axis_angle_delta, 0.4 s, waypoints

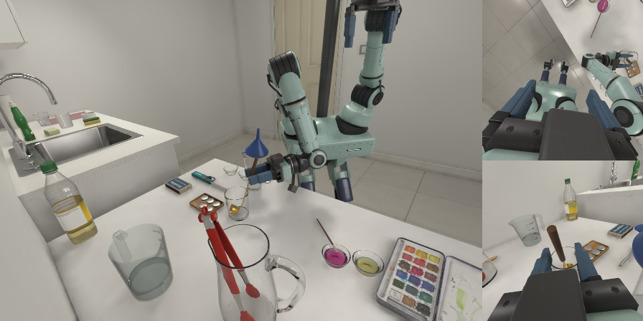R 335 -392 892, 18 -98 -10, -98 -18 0, 44. L 295 -39 1252, 0 0 -100, 0 -100 0, 94. Camera 985 -413 1266, -90 -1 -43, 4 99 -10

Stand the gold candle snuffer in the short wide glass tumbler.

right position: -1.3 7.6 3.5; rotation: 0.69 0.32 0.65 0.1
left position: 0.0 0.0 0.0
